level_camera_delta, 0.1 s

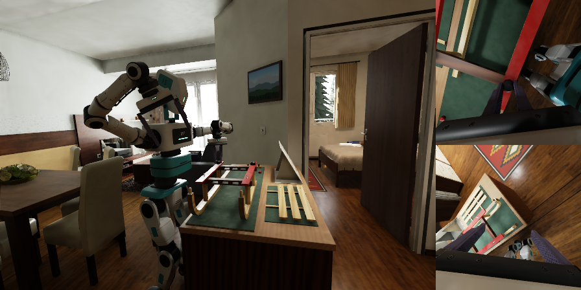R -179 58 785, 37 91 18, -83 42 -37, 128. L -13 306 1361, -1 100 0, -97 -1 -24, 30. Base. Camera 504, -1 14 99, 100 5 0

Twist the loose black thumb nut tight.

R500500500 L500499498500529500471 B500500500
